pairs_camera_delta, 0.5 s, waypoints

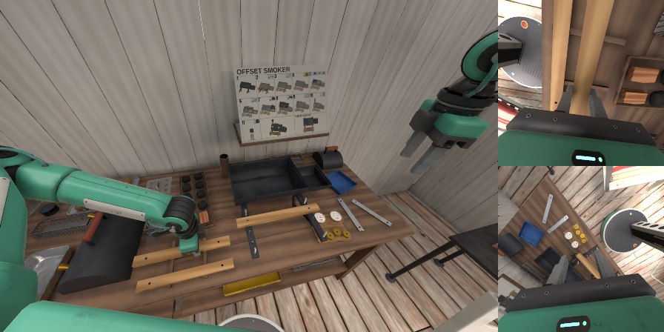R 383 -14 388, 2 75 66, -28 63 -72, 52. L -183 282 580, 1 75 66, -23 -64 73, 31. Base. Head 6 41. Camera 677, 0 -75 -66

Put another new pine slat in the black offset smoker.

L: position x=+57 y=-76 z=-59 rotation rx=-0.1 ry=-0.4 rz=+0.4 grip=-31 | base forward=+0 left=+0 turn_left=+0.0 | head pan=-0.1 tilt=+0.0
